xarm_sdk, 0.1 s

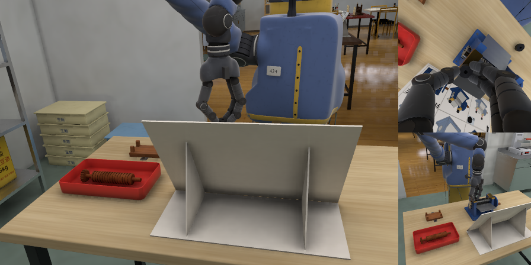R 772 -43 171, 1 1 -100, -72 69 0, 18, tips 0 -21 175, 15 20 177, -15 19 177. Camera 1589 312 492, -82 -43 -38, -44 89 -7
arm.set_servo_cartesian([772.1, -42.7, 170.5, -179.9, 0.5, -133.7])
arm.set_gripper_position(100)
arm.move_thumb(0.0, -21.1, 175.5)
arm.move_index(15.2, 19.5, 177.1)
arm.move_middle(-15.2, 19.1, 177.3)

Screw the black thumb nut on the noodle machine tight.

arm.set_servo_cartesian([770.4, -43.7, 170.1, -180.1, 0.5, -157.5])
arm.set_gripper_position(19)
arm.move_thumb(0.0, 2.4, 165.1)
arm.move_index(15.2, 2.2, 170.7)
arm.move_middle(-15.2, 2.8, 170.4)
